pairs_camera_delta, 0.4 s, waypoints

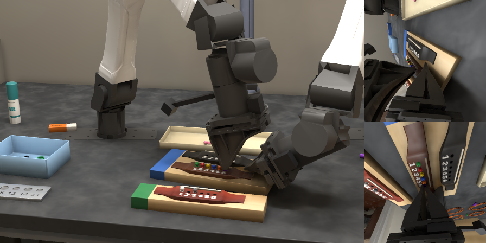R 76 74 1090, 25 94 24, 37 -32 87, 6. L 124 81 1114, -77 42 48, 52 85 9, 0. Camera 477, -1 -94 -34

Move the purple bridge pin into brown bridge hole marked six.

R: position x=-1 y=+1 z=+0 rotation rx=-0.1 ry=-0.1 rz=+0.3 grip=+15 | L: position x=+0 y=+0 z=+0 rotation rx=+0.0 ry=+0.0 rz=+0.0
